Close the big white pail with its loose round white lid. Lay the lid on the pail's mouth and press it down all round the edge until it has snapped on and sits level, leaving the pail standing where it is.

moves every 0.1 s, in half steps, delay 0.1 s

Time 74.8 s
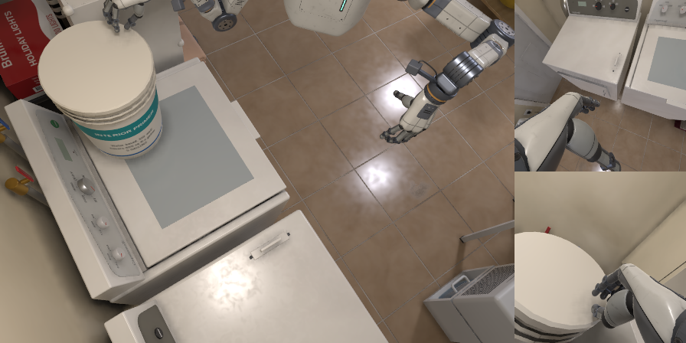C568 R432707432461592490412460473029t513524624i523567628m504569627r488568623l471572610e498730468 L611707374484586548518455587096t515512623i521394624m504394625r487393622l472396602e672678414

R559496453498532512500t501496500l501504499e523506472
R562500450498530514500e531508468
R569504448499524516500t501500501m500501500r500501500e545510462
R579510441498512518500
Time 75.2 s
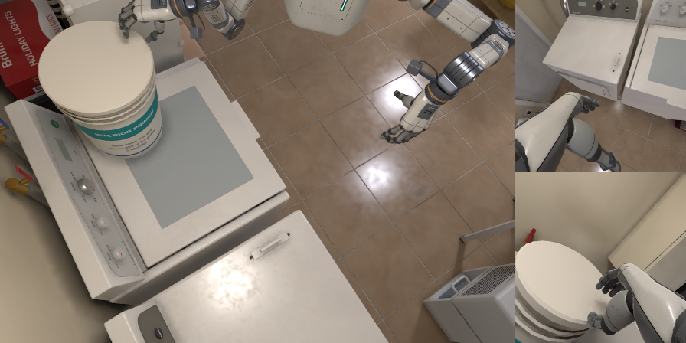C568 R443706423452588497413452493043t514517624i522575626m504575625r488576621l473578609e502731463 L611707374484586548518455588096t515512623i521394624m504394625r487393622l472396602e672677414

R582516440498500520500
R568530450499494523500t500501500
R549544463500494527500e522512551
R525556481499496531500e494506572
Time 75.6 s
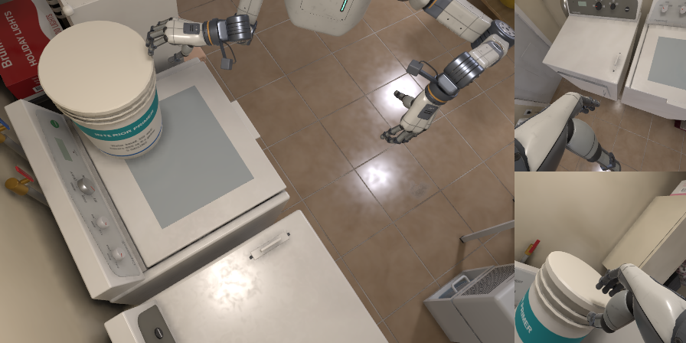C568 R460710410437577498423437497042t515518625i522575626m504576625r488576621l473578609e514735465 L611707374484586548518455587096t515512623i521394624m504394625r487393622l472396602e672677414

R506564495498498533500e484500577
R493558502497498529500
R487546502499498523500
R481526500500498513500
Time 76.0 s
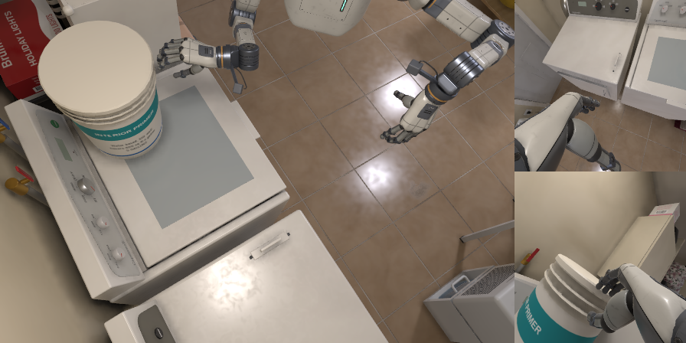C568 R461721409422562497438422498042t515518625i522575626m504576625r488576621l473578609e512735476 L611707374484586548518455587096t515512623i521394624m504394625r487393622l472396602e672678414

R477508499
R484502499
hold
R498500499
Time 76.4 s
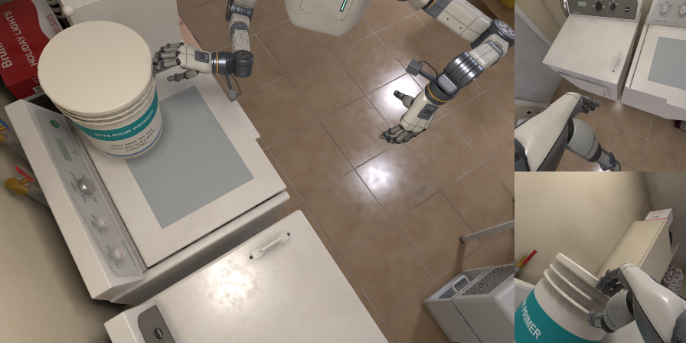C568 R457724409418557496443418497042t515518625i522575626m504575625r488576621l473578609e509734479 L611707374484586548518455587096t515512623i521394624m504394625r487393622l472396602e672677414

hold
R502500501t500495500i499505500m501507500r500505500l500505500
R525500501t500483500i499517500m501522500r500517500l500513499
R550498501t500472499i500528499m501537498r500525501l500520495
R562492503499500497500t500475498i500524498m500527499r500521500l500518494e521504492
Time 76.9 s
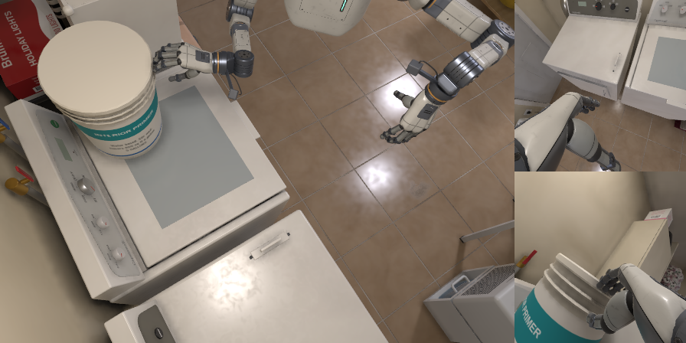C568 R459724409418557496443418497055t515512625i521582626m504583625r487582622l473585609e511734479 L611707374484586548518455587096t515512623i521394624m504394625r487393622l472396602e672678414

R564486503499500496500m500511500e504502487
R562484503m499499501r500507499e509502484
R560486502501502496500i500501500l499503499e526504483
R562486503502502494500
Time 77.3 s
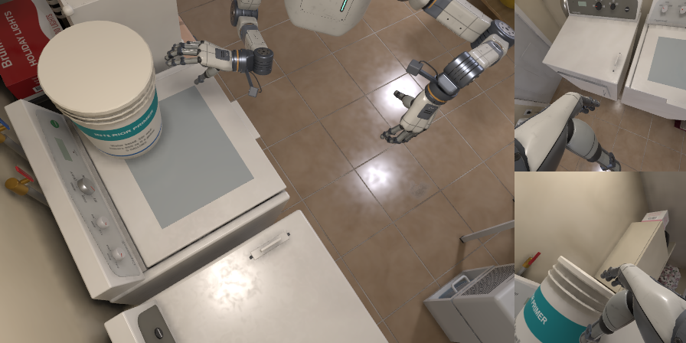C568 R473721410419559496441419497096t515488623i521606624m504608625r487604622l473603603e514735477 L611707374484586548518455587096t515512623i521394624m504394625r487393622l472396602e672678414

R558486501501500496500
R535492501
hold
hold
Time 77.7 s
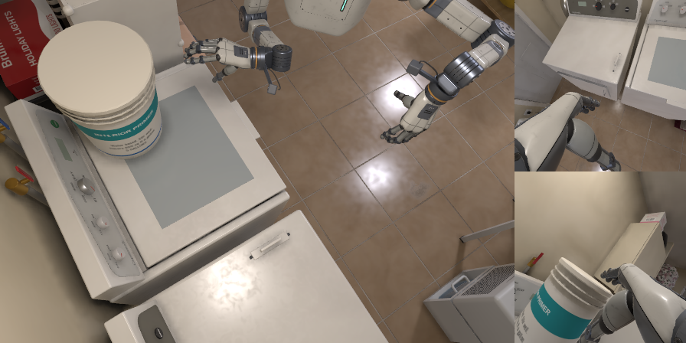C568 R485719410421561497439421497096t515487623i521606624m504607625r487607622l472603603e521736474 L611707374484586548518455587096t515512623i521394624m504394625r487393622l472396602e672677414

hold
hold
hold
R500500500
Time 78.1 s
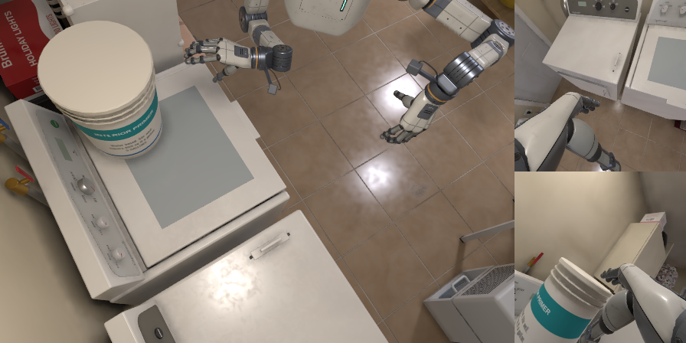C568 R484719410421561497439421497096t515487623i521606624m504607625r487607622l472603603e521736474 L611707374484586548518455587096t515512623i521394624m504394625r487393622l472396602e672677414

hold
hold
hold
hold
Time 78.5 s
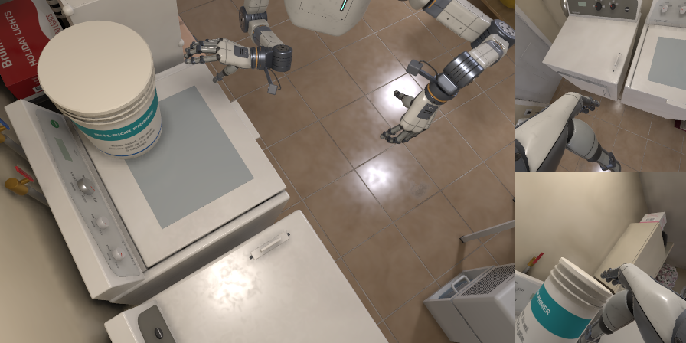C568 R484719410421561497439421497096t515487623i521606624m504607625r487607622l472603603e521736474 L611707374484586548518455587096t515512623i521394624m504394625r487393622l472396602e672677414

hold
hold
hold
hold
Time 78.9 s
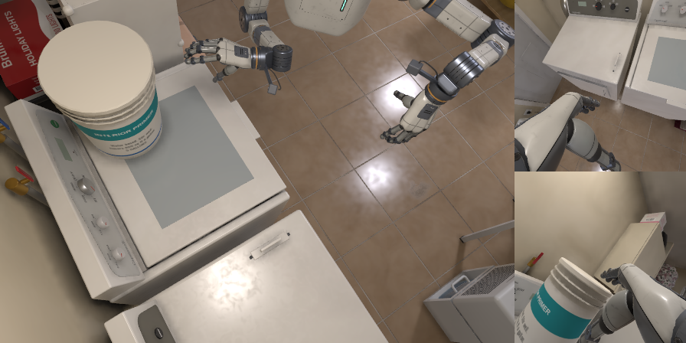C568 R484719410421561497439421497096t515487623i521606624m504607625r487607622l472603603e521736474 L611707374484586548518455587096t515512623i521394624m504394625r487393622l472396602e672677414

done
